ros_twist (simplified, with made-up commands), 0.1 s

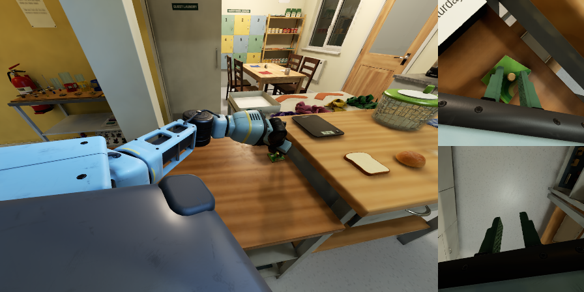R 385 -365 241, 0 0 -100, 0 100 0, 30. L 727 365 34, 49 7 -87, 13 -99 0, 25. Base. Head 56 38. Camera 167 71 514, 45 65 -61, 83 -56 0

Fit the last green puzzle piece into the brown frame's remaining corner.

right_twist: {linear: {x: 0.000, y: 0.000, z: 0.000}, angular: {x: 0.00, y: 0.00, z: 0.00}}
right_gripper: {position: 0.030}
left_twist: {linear: {x: 0.001, y: 0.004, z: -0.016}, angular: {x: 0.00, y: 0.00, z: 0.00}}
left_gripper: {position: 0.000}
cmd_vel: {linear: {x: 0.000, y: 0.000}, angular: {z: 0.00}}
head: {pan: 0.00, tilt: 0.00}
